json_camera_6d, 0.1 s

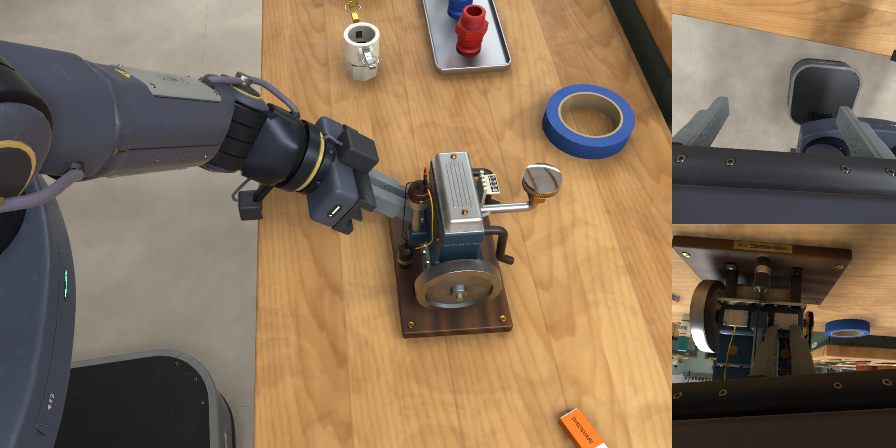R 78 -20 685, 80 31 51, -14 -74 66, 11. L -171 -345 611, 4 56 83, 14 82 -56, 110. Camera 652, -4 -56 -83
{"right": {"position": [0.078, -0.020, 0.685], "rotation": [-0.579, 0.601, 0.551, -0.138, -0.739, 0.660], "gripper": 0.011}, "left": {"position": [-0.171, -0.345, 0.611], "rotation": [0.989, -0.140, 0.043, 0.140, 0.816, -0.561], "gripper": 0.110}}

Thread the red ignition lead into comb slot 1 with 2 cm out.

{"right": {"position": [0.078, -0.020, 0.685], "rotation": [-0.579, 0.597, 0.555, -0.139, -0.743, 0.654], "gripper": 0.000}, "left": {"position": [-0.171, -0.345, 0.611], "rotation": [0.989, -0.141, 0.043, 0.140, 0.816, -0.560], "gripper": 0.110}}
